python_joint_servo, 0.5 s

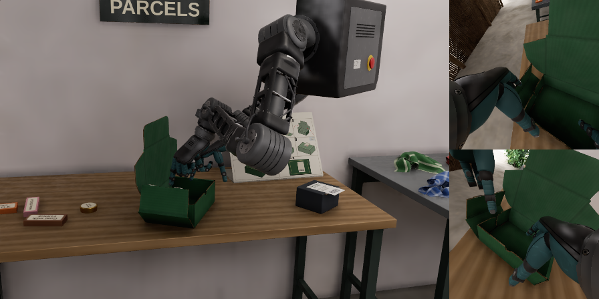R joints 51 14 -99 98 19 -49 72, 355 158 119, -13 20 -97, 79 61 2, 72, tips 15 -12 123, 15 105 124, 6 44 74, -10 40 66. L joints -25 39 -13 137 0 -96 114, 327 298 170, 19 -26 -95, -24 -95 21, 72, tips 15 12 123, 15 -106 124, 6 -44 74, -11 -41 67. Torso joints 498. Base. Camera -553 1281 597, 58 -78 -25, -80 -60 3
right.servo_j([0.895, 0.250, -1.724, 1.716, 0.335, -0.859, 1.252])
right.gripper.move(0.072)
right.move_thumb(0.015, -0.012, 0.123)
right.move_index(0.015, 0.105, 0.124)
right.move_middle(0.006, 0.044, 0.074)
right.move_ring(-0.010, 0.040, 0.066)
left.servo_j([-0.441, 0.683, -0.223, 2.400, -0.003, -1.678, 1.987])
left.gripper.move(0.072)
left.move_thumb(0.015, 0.012, 0.123)
left.move_index(0.015, -0.106, 0.124)
left.move_middle(0.006, -0.044, 0.074)
left.move_ring(-0.011, -0.041, 0.067)
torso.move(0.498)
base.move(0.000, 0.000, 0.000)

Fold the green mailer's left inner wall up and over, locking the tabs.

right.servo_j([0.859, 0.234, -1.665, 1.640, 0.356, -0.777, 1.298])
right.gripper.move(0.045)
right.move_thumb(0.015, 0.006, 0.124)
right.move_index(0.015, 0.086, 0.125)
right.move_ring(-0.010, 0.040, 0.067)
left.servo_j([-0.653, 0.917, 0.070, 2.362, 0.439, -1.227, 1.644])
left.gripper.move(0.051)
left.move_thumb(0.015, -0.003, 0.125)
left.move_index(0.015, -0.088, 0.126)
left.move_ring(-0.010, -0.041, 0.067)
